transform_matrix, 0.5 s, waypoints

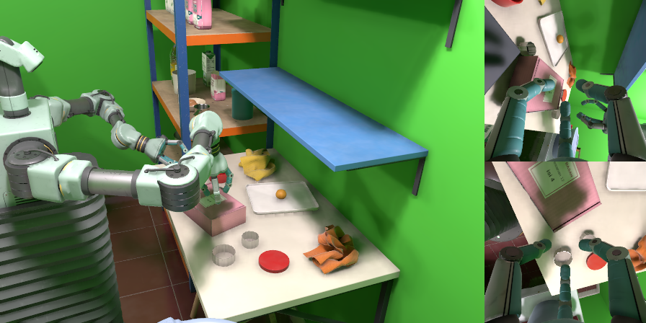R 537 -175 173, 14 4 -99, 68 -73 7, 50, tips 0 -33 147, 29 16 146, -28 17 147. L 517 87 171, 79 -51 -34, 49 19 85, 39, tips 0 28 147, 24 -14 147, -24 -14 146. Base. Camera 133 -1230 846, 38 81 -44, 91 -42 1
right matrix: 0.715 0.685 0.141 0.537 0.687 -0.725 0.037 -0.175 0.128 0.070 -0.989 0.173; gripper: 0.050; thumb: 0.000 -0.033 0.147; index: 0.029 0.016 0.146; middle: -0.028 0.017 0.147
left matrix: 0.371 0.490 0.789 0.517 0.838 0.190 -0.512 0.087 -0.401 0.851 -0.340 0.171; gripper: 0.039; thumb: 0.000 0.028 0.147; index: 0.024 -0.014 0.147; middle: -0.024 -0.014 0.146
base: 0.000 0.000 0.000

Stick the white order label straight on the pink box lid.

right matrix: 0.716 0.684 0.138 0.537 0.687 -0.726 0.033 -0.183 0.123 0.071 -0.990 0.177; thumb: 0.000 -0.034 0.147; middle: -0.029 0.017 0.147
left matrix: 0.370 0.490 0.789 0.517 0.837 0.192 -0.512 0.087 -0.402 0.850 -0.340 0.170; middle: -0.024 -0.013 0.146
